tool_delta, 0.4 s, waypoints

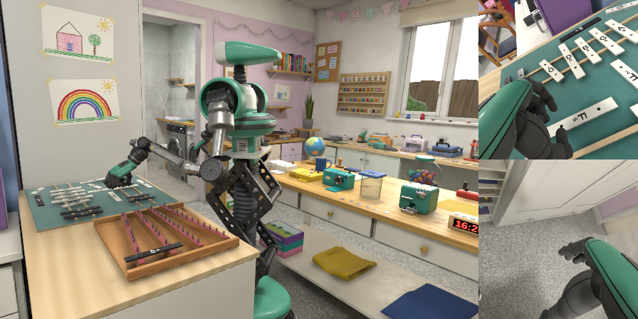R -205 379 1771, 27 96 6, -93 24 29, 96, tips 15 -12 123, 21 106 124, 4 106 125, -13 107 122, -28 104 102. L -495 390 1212, -13 98 16, 78 0 63, 16, tips 18 -25 106, 17 -69 108, 6 -43 74, -10 -41 66, -21 -39 60. Base. Camera 442, 1 20 98, 100 -3 0

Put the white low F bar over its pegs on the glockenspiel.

R500500500t500500500 L519492552500500503499t499501500i500500500m500500500r500500499l500500500 B500500500
